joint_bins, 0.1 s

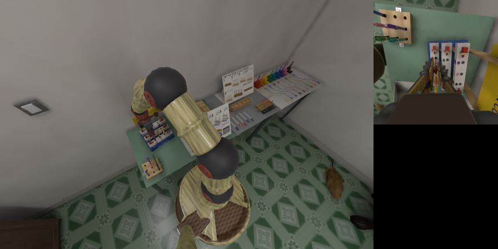R joints -10 13 35 93 -1 39 -82, 566 92 181, 0 -1 -100, 100 6 0, 9. Torso joints 249. Camera 37 151 969, 46 -33 -82, -58 -82 0

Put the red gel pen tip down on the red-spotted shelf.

128 128 128 128 128 128 128 16 128
